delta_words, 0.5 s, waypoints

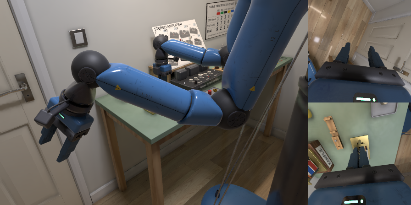R 16 423 980, 0 100 0, 64 0 -77, 8. L -263 302 377, -57 82 -4, -73 -49 47, 54. Base. Camera 538, -4 47 88, 100 7 0

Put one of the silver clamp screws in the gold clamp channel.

R down 5 tipaway 0 close 8 L right 0 B500500500
